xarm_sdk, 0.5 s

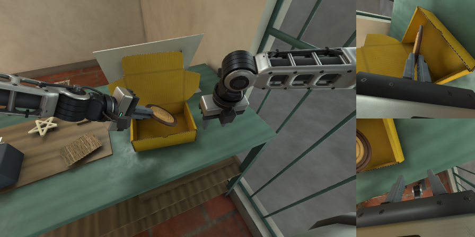R 396 -189 954, 17 0 -99, 0 -100 0, 50. L 468 8 971, 34 -70 -63, -27 58 -77, 7. Base. Head -12 49. Camera 117 -16 1330, 65 -14 -75, -21 -98 0
right.set_servo_cartesian([395.6, -189.0, 954.3, 179.8, -9.7, -0.1])
right.set_gripper_position(386)
left.set_servo_cartesian([467.6, 8.0, 970.6, -129.4, 0.4, -154.6])
left.set_gripper_position(55)
base.move(0.0, 0.0, 0.0)
head.move(-11.9, 48.6)

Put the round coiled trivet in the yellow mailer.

right.set_servo_cartesian([395.5, -189.3, 954.2, 179.9, -9.7, -0.1])
left.set_servo_cartesian([492.6, -25.0, 955.7, -136.9, 0.3, -154.7])
left.set_gripper_position(39)
base.move(-0.1, -0.1, 0.0)
